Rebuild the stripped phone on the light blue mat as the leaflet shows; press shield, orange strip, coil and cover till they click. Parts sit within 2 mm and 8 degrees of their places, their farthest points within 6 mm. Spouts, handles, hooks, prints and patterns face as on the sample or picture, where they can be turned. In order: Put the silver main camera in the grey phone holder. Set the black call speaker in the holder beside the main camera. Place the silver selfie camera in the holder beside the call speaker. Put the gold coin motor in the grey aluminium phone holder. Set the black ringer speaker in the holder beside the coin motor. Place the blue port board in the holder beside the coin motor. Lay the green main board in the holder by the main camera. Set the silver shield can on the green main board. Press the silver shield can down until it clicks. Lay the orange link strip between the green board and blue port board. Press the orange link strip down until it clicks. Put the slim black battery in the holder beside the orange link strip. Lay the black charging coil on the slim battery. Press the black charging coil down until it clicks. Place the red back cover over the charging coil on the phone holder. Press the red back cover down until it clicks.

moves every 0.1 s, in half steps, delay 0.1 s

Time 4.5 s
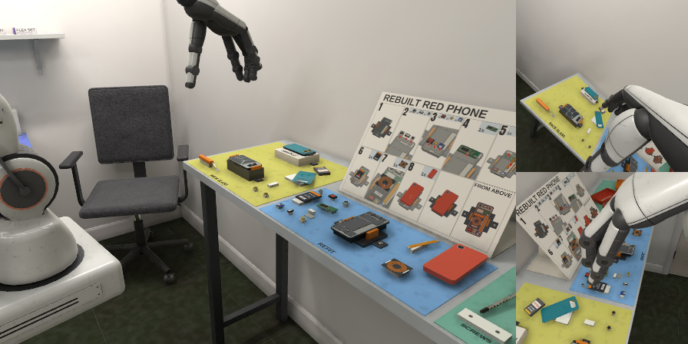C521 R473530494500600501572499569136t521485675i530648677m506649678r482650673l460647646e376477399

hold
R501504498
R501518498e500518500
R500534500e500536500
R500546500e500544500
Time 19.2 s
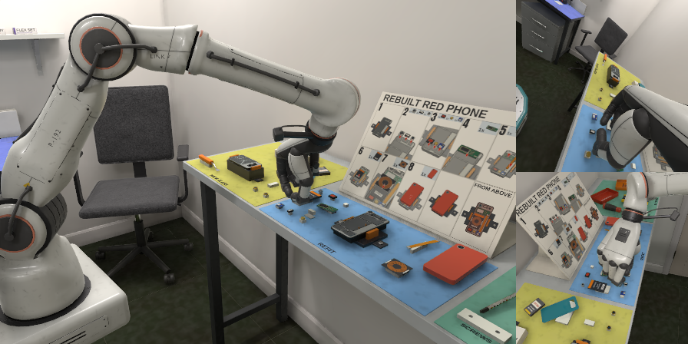C521 R518600461501600500460500592000t524551654i525582657m509561605r486557593l470556584e437509417

R496506499499488502500
R498504499499494502500
R498502499500496500500
R498500499500498500500
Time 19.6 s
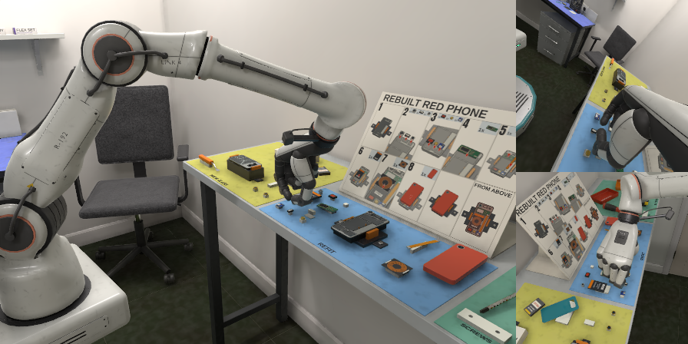C521 R518601461500600500453500588000t524551654i525582657m509561605r486557593l470556584e439511418

hold
hold
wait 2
R497510497
R495522496
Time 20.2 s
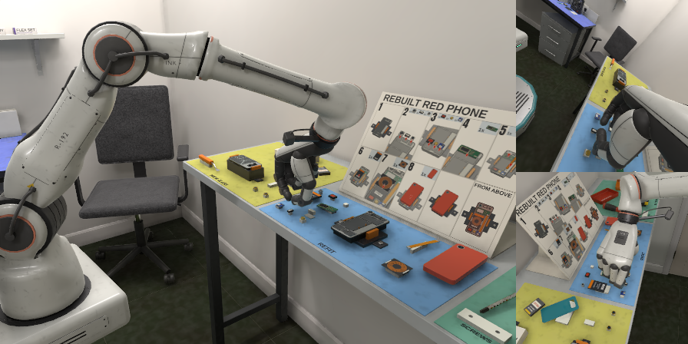C521 R518602461500600500453500588000t524551654i525582657m509561605r486557593l470556584e440511418

R493522496
R493514496
R494508494
hold
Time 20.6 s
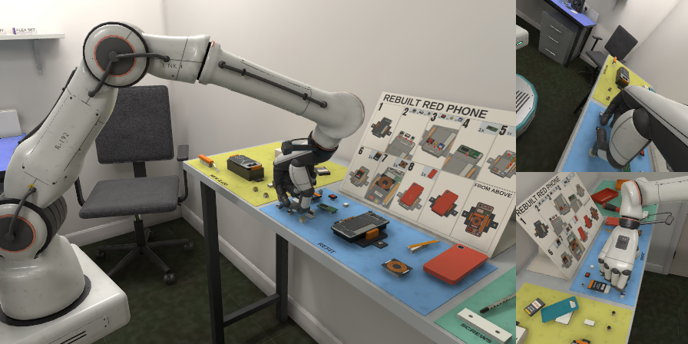C521 R517606460500600500453500588000t524551654i525582657m509561605r486557593l470556584e440511418

R497500497
hold
Rt500505500i500495500
hold
Ri501494499
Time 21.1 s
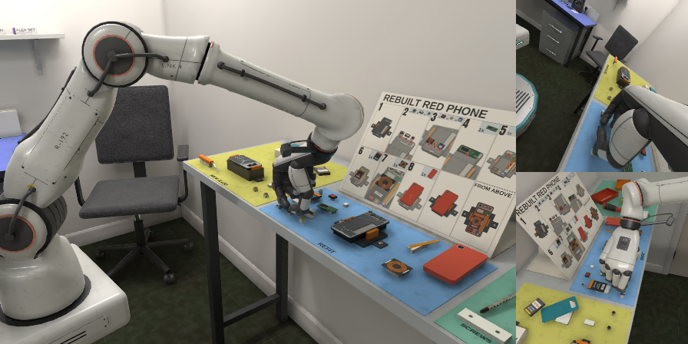C521 R516606459500600500453500588000t524554654i526580657m509561605r486557593l470556584e440511417

Rt500503500i501495499
Rt501500499i501497498m500501499
Rt501502498m500500496r500501496l501500497
R498500499m500499495r500500496
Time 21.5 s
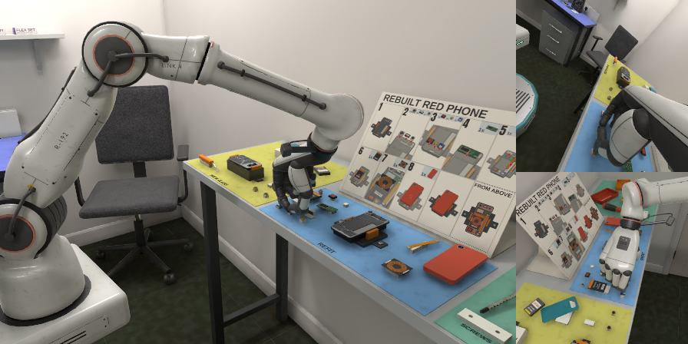C521 R516606459500600500453500588000t524554655i526578657m509562605r486557593l470556584e440511417

Rt500504498i500497499m500500495r500500496l501501496
Rm500500495r500500496l500501496
R498496499
R498492499t501504499m500500496r499501496l500501497
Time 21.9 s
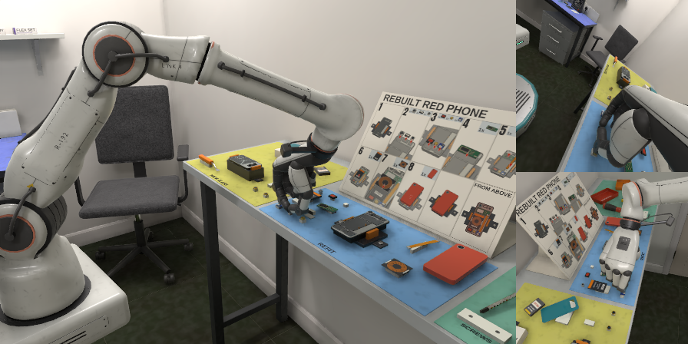C521 R516606459500600500453500588000t524554654i526578657m509562598r486557588l470557579e440511417

R498488499500504500500
R498486499500512500500m500501497r499502498l500501498
R498480499500522500500
R500472500500530500500
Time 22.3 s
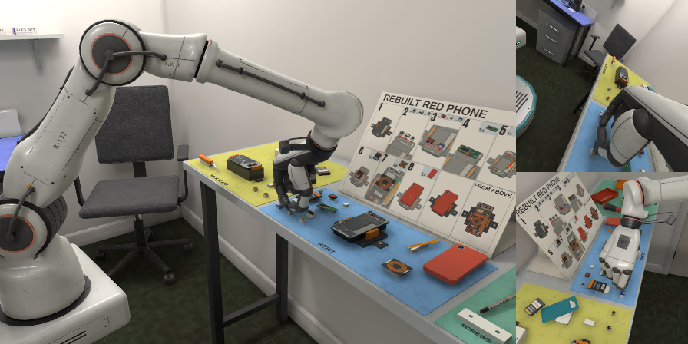C521 R516604460500600500459500591000t524555655i526578657m509562594r486558584l469558576e437509417

R508468494500536500500
R525466489501538498500
R539472484501538498500
R551484479501538498500
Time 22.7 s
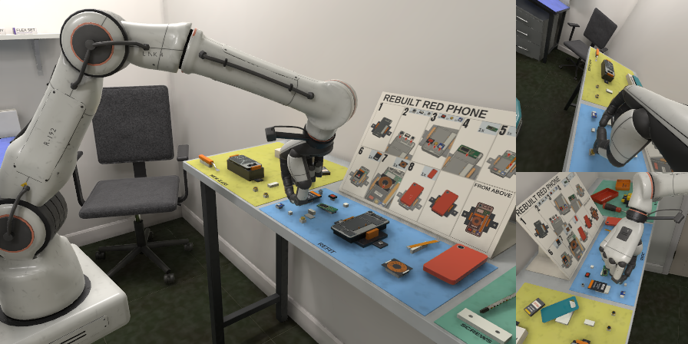C521 R520597458500600500485500599000t524555655i526578657m509563594r486559584l469558576e432506414

R558494477501538498500
R559500475501538498500
R559500475501538498500
R558500477499538497500
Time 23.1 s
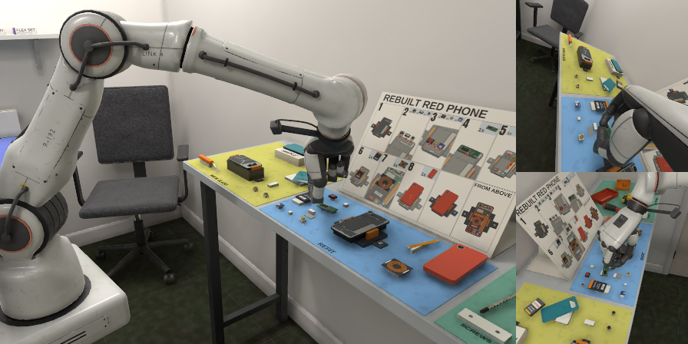C521 R533596453499600500514500599000t524555655i526578657m509563594r486559584l469558576e435508412

R558498477499538497500
R558500477499538497500
R559500475499538496500
R558498477499538496500
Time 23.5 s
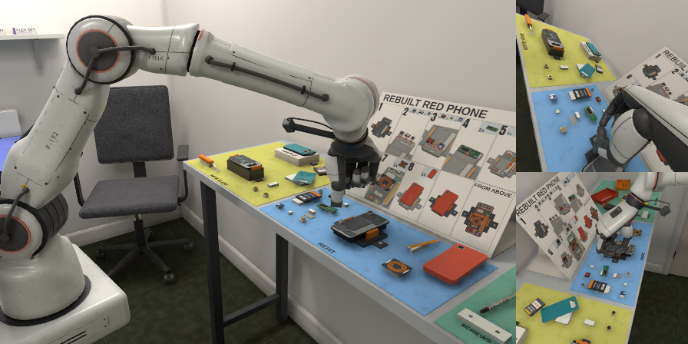C521 R546596448498600500541500591000t524555655i526578657m509563594r486559584l469558576e438510411

R556498477499538497500
R556500479499538497500
R546502482499538496500
R534502486499538496500
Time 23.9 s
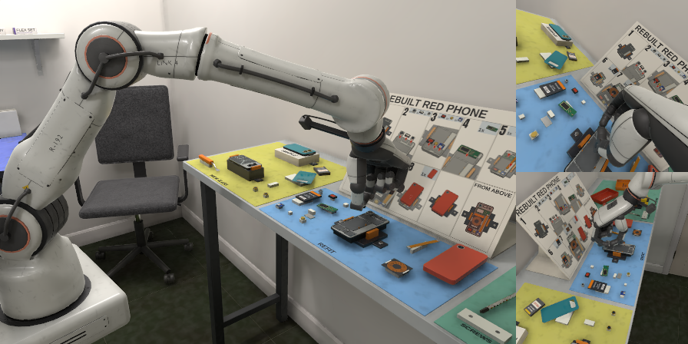C521 R558597444498600501566500575000t524555655i526578657m509563594r486559584l469558576e441512411

R524504491499538497500
R515506494499538497500
R507508498497532497500
R500506500497522497500
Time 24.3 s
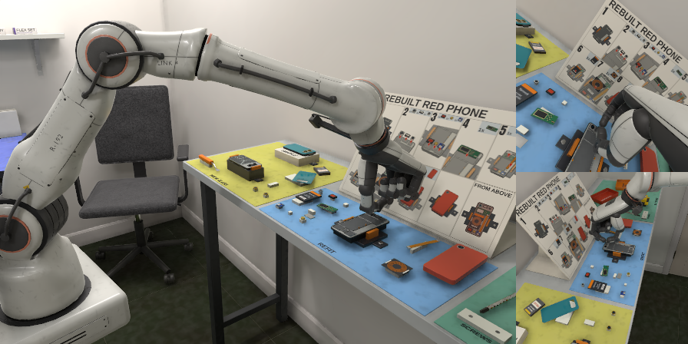C521 R564598442499600502586500551000t524555655i526578657m509563594r486559584l469558576e439510413

R498506499499512497500
R498504499498506499500
R497502501498504499500
hold
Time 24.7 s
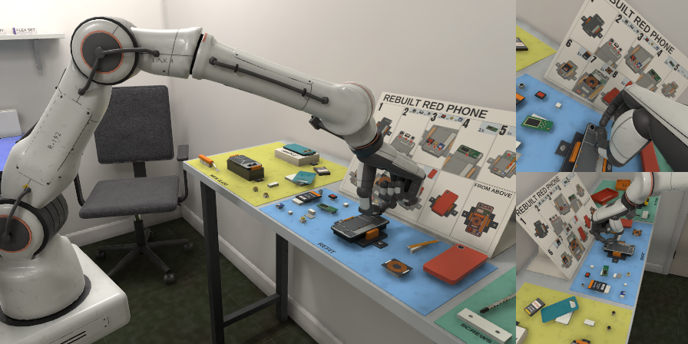C521 R564599442499600501589500546000t524555655i526578657m509563594r486559584l469558576e438510413

hold
hold
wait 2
R496504499
R496508499
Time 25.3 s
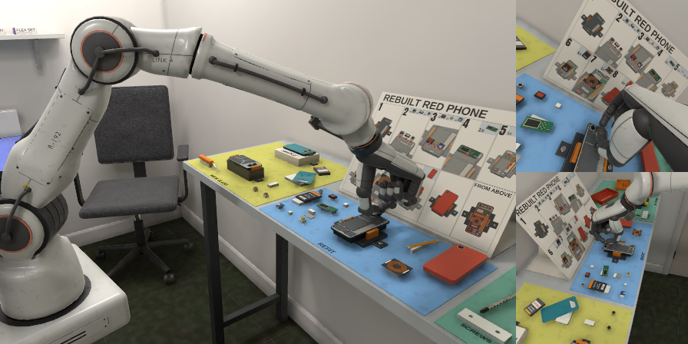C521 R564600442500600501589500545000t524555655i526578657m509563594r486559584l469558576e437509413

hold
R498500499
hold
hold
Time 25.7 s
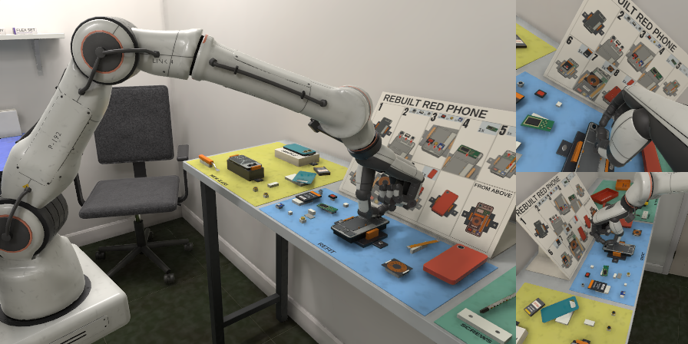C521 R564601442500600501589500545000t524555655i526578657m509563594r486559584l469558576e438510413

hold
Rt500502499i500498500
Rt501500500i500499500
Rt500499500i500501500
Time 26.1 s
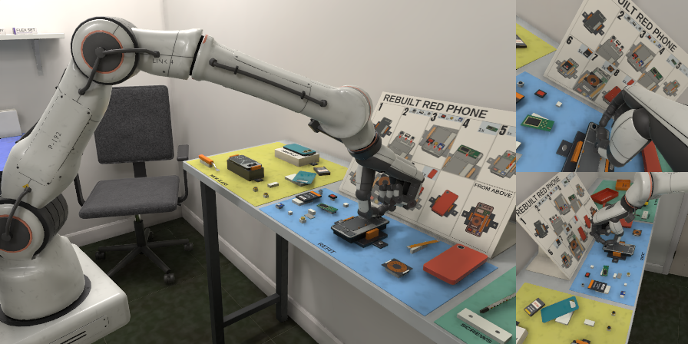C521 R564601442500600501589500545000t524555655i526578658m509563594r486559584l469558576e438510413

Rt500498500i500502500
Rt500497500i500503500
Ri500504500m500500503r500500503l501498503
Ri500502499m500501505r500497505l501498505
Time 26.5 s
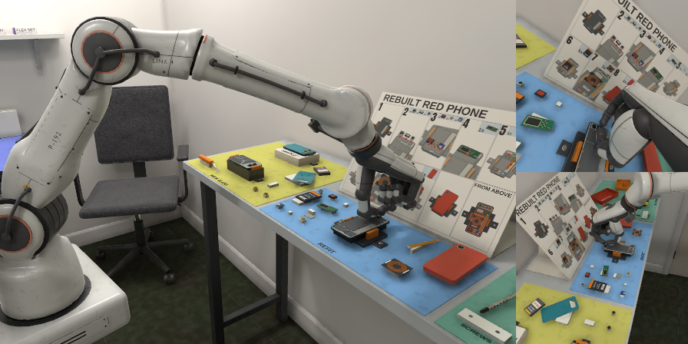C521 R564601442500600501589500545000t524552655i526581658m509562594r486559585l469558577e438510413

Rm499500508l501498505
Rm499499507r500498504l501499505
Rm500498505r500500503l500500502
Rm500500503r500500503l500500503
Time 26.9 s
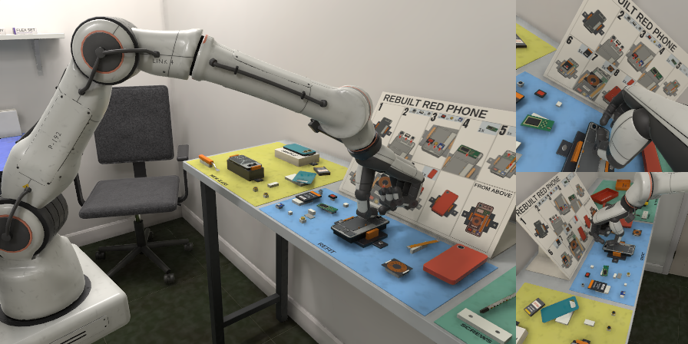C521 R564601442500600501589500545000t524551655i526582657m509561603r486556591l470556583e438510413

Rm500500502r500501502
Rm500501502r500501502
R497494501
R497486501l501500500
R493480508
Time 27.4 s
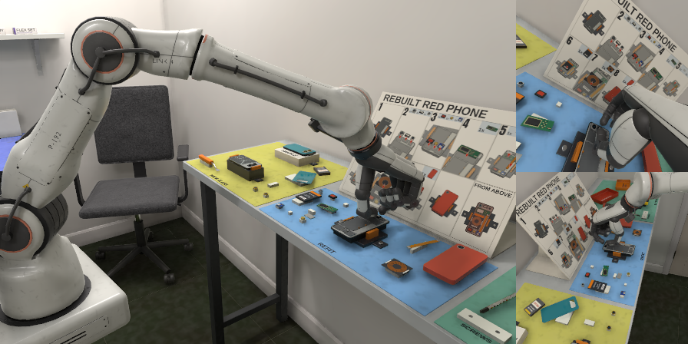C521 R564600442500600501589500545000t524551655i526582657m509562605r486557593l469556585e437509414

R484476524
R470480551499500502500
R459488577497498503500
R450496593497498503500
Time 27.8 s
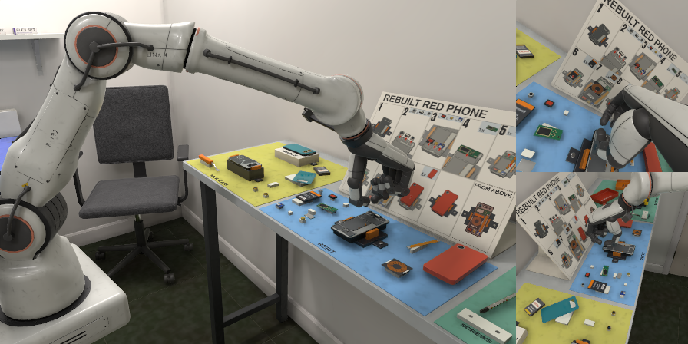C521 R558597452499600500589501546000t524551655i526582657m509562605r486557593l470556585e433507417

R447496594499498504500
R447496594499498504500
R449498595499498504500
R453500592499498504500
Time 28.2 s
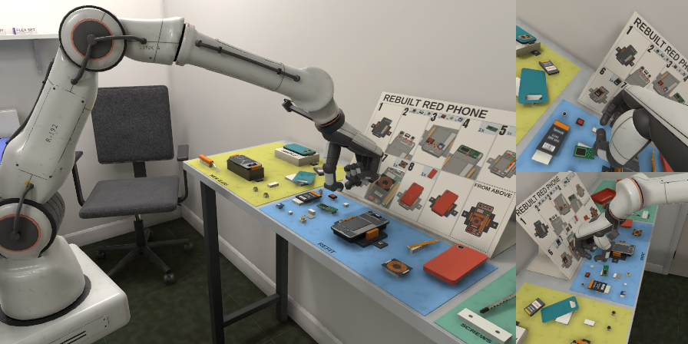C521 R547597473496600498588504546000t524551655i526582657m509562605r486557593l470556585e428505423

R456502580497498503500
R468508559
R481516532499500502500
R492518510501500503500
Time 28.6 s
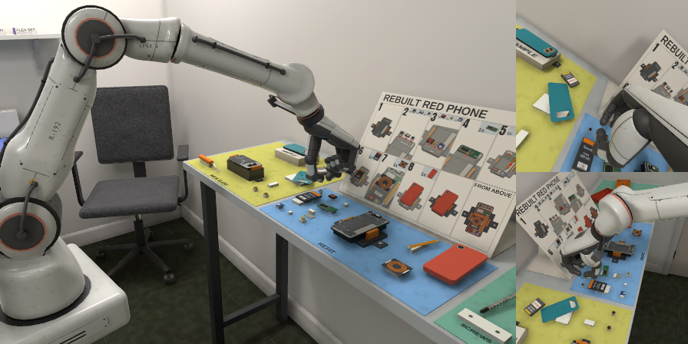C521 R540599486495600496588507547000t525551655i526582657m509562605r486557593l470556585e427505427

R497512501
R499506497
hold
hold
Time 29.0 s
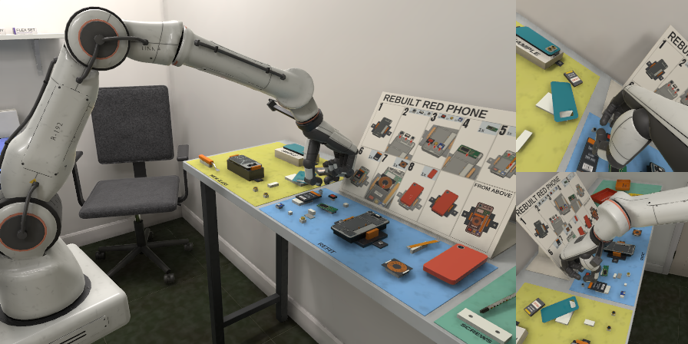C521 R540601487494600497588507547000t525551655i526582657m509562605r486557593l470556585e427506427

hold
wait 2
R494510504
R493518508
R493520508
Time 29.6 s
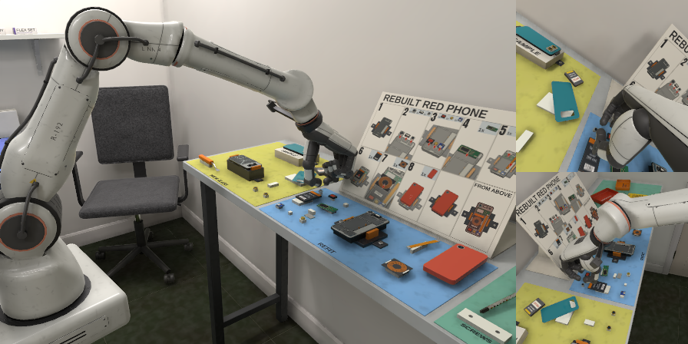C521 R539603488494600497588507547000t525551655i526582657m509562605r486557593l470556585e428506428

R495514503500502500500
R496510501
R498506499
hold
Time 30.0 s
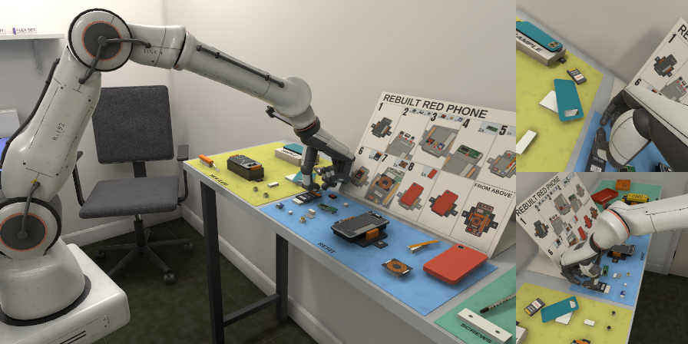C521 R539606488494600497588507546000t525551655i526582657m509562605r486557593l470556585e428506428

hold
Rt500503500i500497500
Rt500505500i500495500
Rt500505500i500495500
